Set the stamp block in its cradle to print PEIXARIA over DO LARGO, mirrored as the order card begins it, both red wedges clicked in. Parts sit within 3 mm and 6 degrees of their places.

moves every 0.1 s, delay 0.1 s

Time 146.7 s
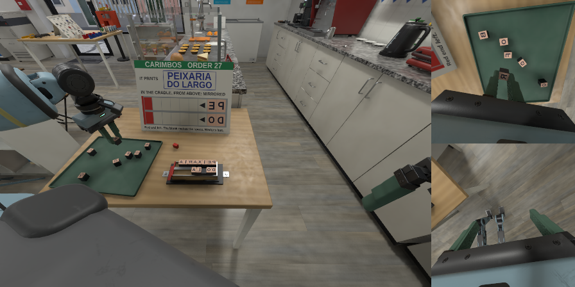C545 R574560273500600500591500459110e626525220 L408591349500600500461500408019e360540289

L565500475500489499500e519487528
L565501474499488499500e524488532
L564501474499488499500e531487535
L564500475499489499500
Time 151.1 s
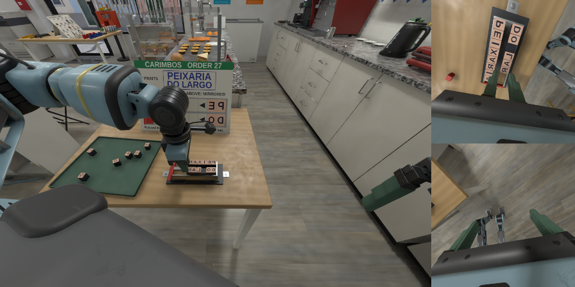C545 R574560273500600500591500459110e626525220 L470595324500600500508500400022e395526320

L463500507500468500508
L455500508500461500500e458512474
L451500509500457500500e458517470
L450500510500455500500
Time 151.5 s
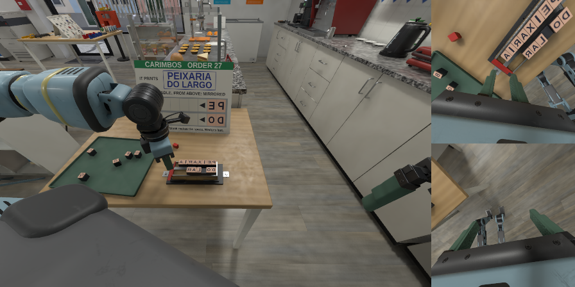C545 R574560273500600500591500459110e626525220 L452595327500600500559500419030e378530309

L450500509500455500500
L450500509500456500500
L450500509500456500500
L450500510500455500500
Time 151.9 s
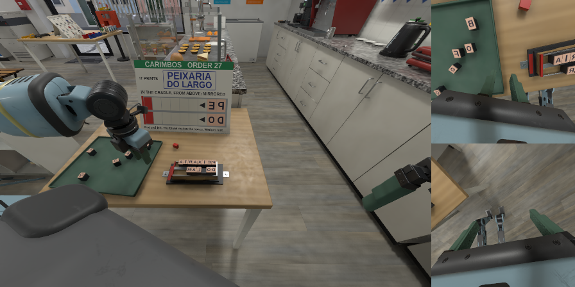C545 R574560273500600500591500459110e626525220 L434595331501600500593500464030e367536298

L450500510500456500500
L451500509500457500500
L458500508500463500500
L467501506500471501500e493507484
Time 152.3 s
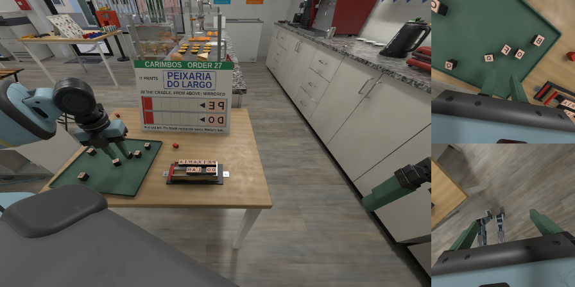C545 R574560273500600500591500459110e626525220 L411595335501600500594499534030e357546280

L478504504500481501500e496501490
L489509502500490500500e498501494
L496510501
L499508501
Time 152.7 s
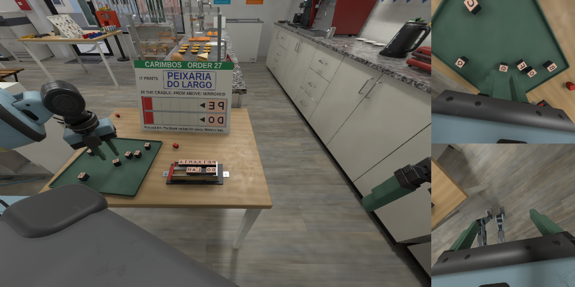C545 R574560273500600500591500459110e626525220 L404597336500600500586500551030e355547277

L500505501
L501502500
hold
hold
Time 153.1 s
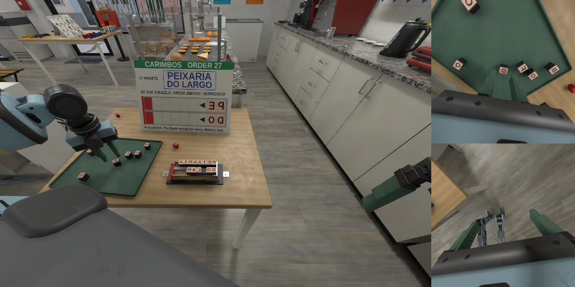C545 R574560273500600500591500459110e626525220 L404599336500600500586500551030e355547277

L500500500
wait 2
L500506500
L500512500
L500515500
L500515500
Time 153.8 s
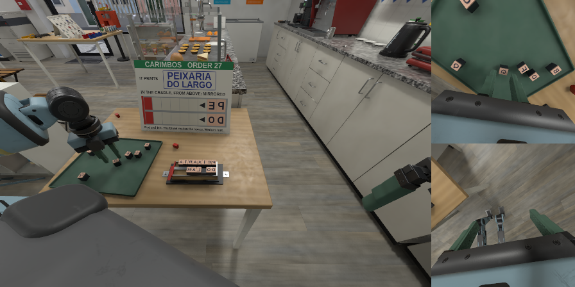C545 R574560273500600500591500459110e626525220 L404602336500600500586500550030e355547277

L500513500
L500509500
hold
L500501500500500500483
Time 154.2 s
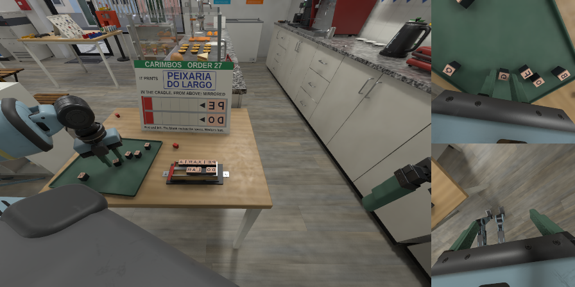C545 R574560273500600500591500459110e626525220 L404607336500600500586500550030e355547277

hold
hold
hold
hold
L500498500500500500493
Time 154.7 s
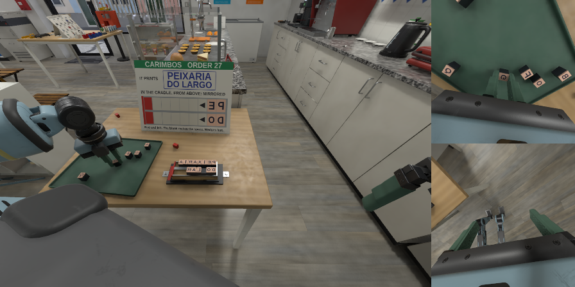C545 R574560273500600500591500459110e626525220 L404607336500600500586500550019e355547277

L500494500500500500504
L500485500
L500477500
L501472500
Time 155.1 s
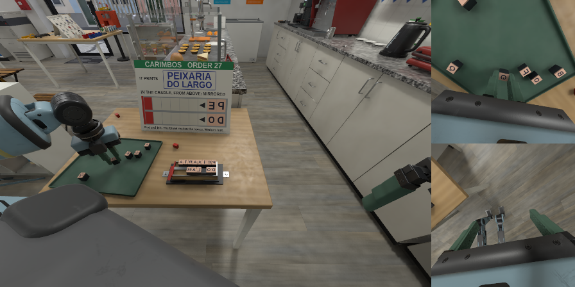C545 R574560273500600500591500459110e626525220 L404603336500600500586500550019e355547277

L503471500500502501500
L510477498499510501500
L519485496499518500500
L530493494500529500500
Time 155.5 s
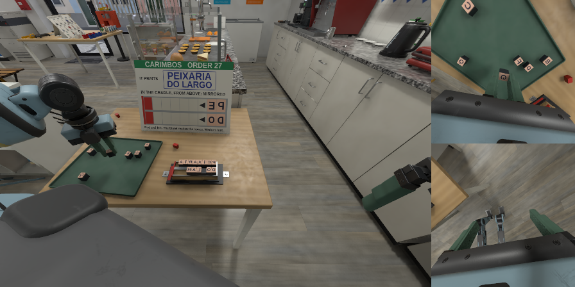C545 R574560273500600500591500459110e626525220 L409592335500600500592500538019e356545280

L540498492500538500500
L545500491500543500500
L547500490500544500500
L547500490500545500500
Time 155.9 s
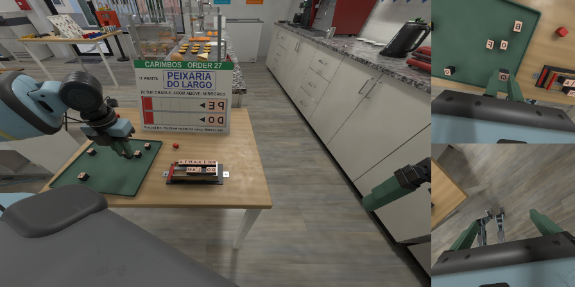C545 R574560273500600500591500459110e626525220 L427591331500600500598500479019e362539291

L548500490500545500500e524481533
L548501490499545500500e528484534
L548501491499545500500
L547500491500545500500
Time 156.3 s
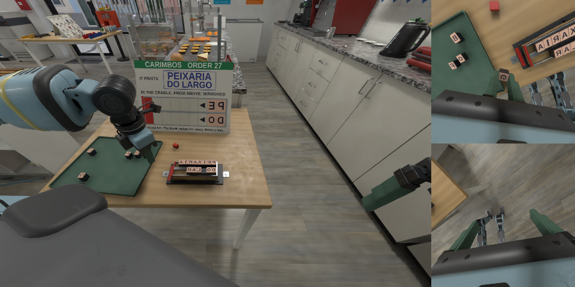C545 R574560273500600500591500459110e626525220 L448591328499600500563500422019e375531306

L546500491500544499500
L541500491500539499500e534490524
L534500493500532500500e530495520
L522502496500522500500
